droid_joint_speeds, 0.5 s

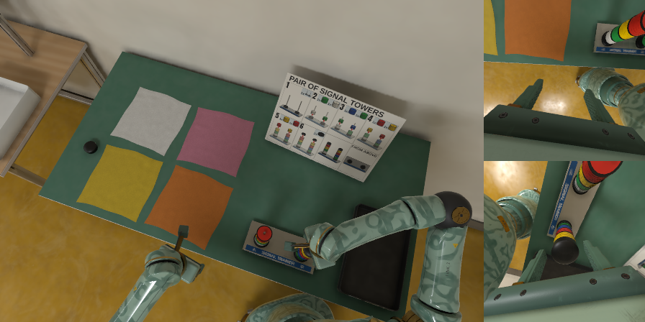R joints 129 26 -98 123 143 -98 34, 367 -68 1020, 1 -1 -100, 100 -2 1, 72. L joints 120 68 -85 118 146 -118 47, 439 291 1060, 12 -13 -98, -71 -70 1, 79. Torso joints 251. Base. Camera 342 155 2005, 34 -10 -94, -28 -96 0

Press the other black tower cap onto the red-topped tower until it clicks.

[0.07, 0.00, 0.03, -0.02, 0.10, -0.04, -0.01, 0.35, 0.00, 0.00, 0.00, 0.01, 0.00, 0.00, 0.00, 0.28, 0.000, 0.000, 0.000, 0.000]
